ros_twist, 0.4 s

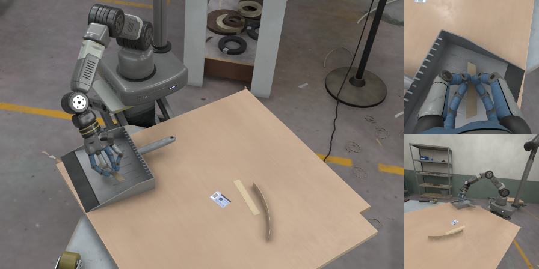R 446 -306 68, 59 17 -79, -34 -83 -44, 17, tips 0 -12 119, 7 0 117, 0 18 122, -18 0 121. Camera 1468 -730 1300, -58 42 -70, 55 84 5

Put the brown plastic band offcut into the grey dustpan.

twist: {linear: {x: -0.001, y: 0.001, z: -0.053}, angular: {x: 0.00, y: 0.00, z: 0.00}}
gripper: {position: 0.002}
thumb: {thumb_x: 0.000, thumb_y: 0.000, thumb_z: 0.000}
index: {index_x: 0.000, index_y: 0.000, index_z: 0.000}
middle: {middle_x: 0.000, middle_y: 0.000, middle_z: 0.000}
ring: {ring_x: 0.000, ring_y: 0.000, ring_z: 0.000}
